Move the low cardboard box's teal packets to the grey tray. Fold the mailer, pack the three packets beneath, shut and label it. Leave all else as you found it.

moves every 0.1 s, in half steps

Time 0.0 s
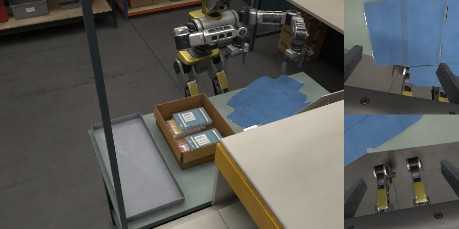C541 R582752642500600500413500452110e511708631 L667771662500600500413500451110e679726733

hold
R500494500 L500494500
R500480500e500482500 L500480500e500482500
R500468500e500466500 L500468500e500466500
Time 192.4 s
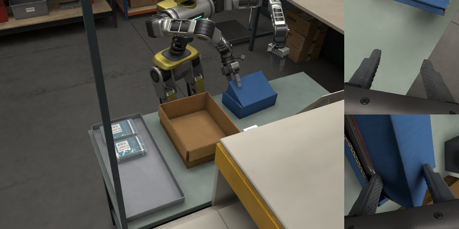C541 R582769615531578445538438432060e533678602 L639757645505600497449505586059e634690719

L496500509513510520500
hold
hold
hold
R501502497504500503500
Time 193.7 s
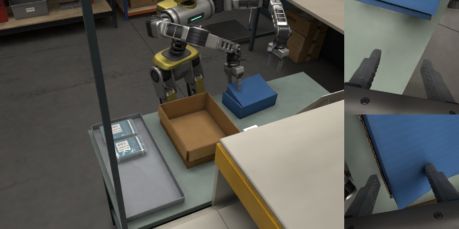C541 R580772618510598482548480414068e524683591 L635757645500600500449500586059e634691716

R495518507538500521500 L454502486500494500500e499494485
R496516505526500516500 L455502487500494500500e498490479
R496516502516500510500 L457500486500494500500
R498514501509500504500 L456498485500492500500
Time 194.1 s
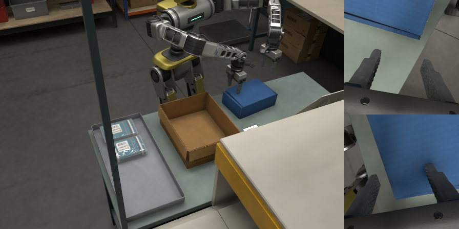C541 R579775620499600503549503413068e522690588 L625757642500600500445500584059e633689713

R498514501 L454500486500492500500
L454500486500494500500
R499498498501500502500 L457500486500494500500
R495460494501496502500e492468497 L455500487500494500500
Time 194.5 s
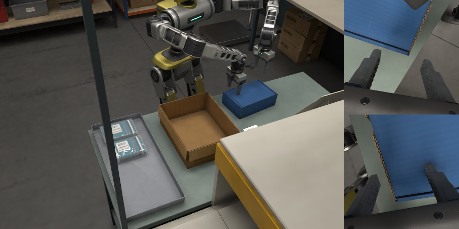C541 R579776620498600504549504413068e522691588 L615757639500600500441500580059e633689707

R486422487499490498500e476450488 L455500487500494500500
R464426465496486497500e449452472 L454498486500494500500
R440454441497486499500e428466461 L454500486501494502500
R429472429497486499500e415478459 L454502486501494502500
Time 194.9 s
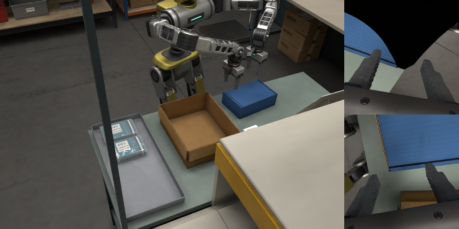C541 R571762612499600502557502418068e511681582 L605757636500600500437500577059e631689701

R425478426497486499500e408482462 L460500487500494500500
R425478426497488499500e405486469 L476500492
R431480432497490499500e411490476 L492500497
R459488460498494501500e447492489
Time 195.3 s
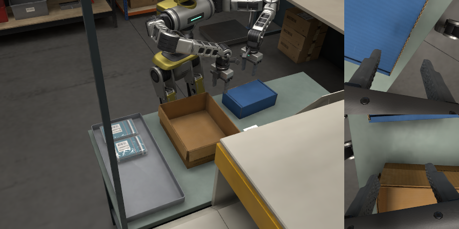C541 R555758596501600500564499423068e490678575 L599757634500600500435500576059e630688697

R486496487
hold
R502500499500500500500
hold
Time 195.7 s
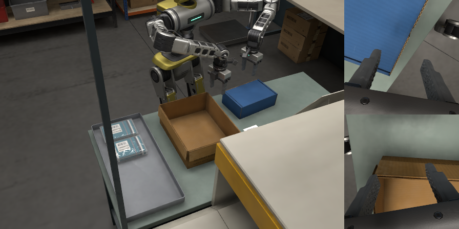C541 R554757595500600500565500424068e488678575 L599757634500600500435500576059e630689698

R497500499 L498500492496500497485
R486502494 L489502454480504488500
R473502487 L479504412466508477500e483496450
R467500484 L473504392458510472500e472492433
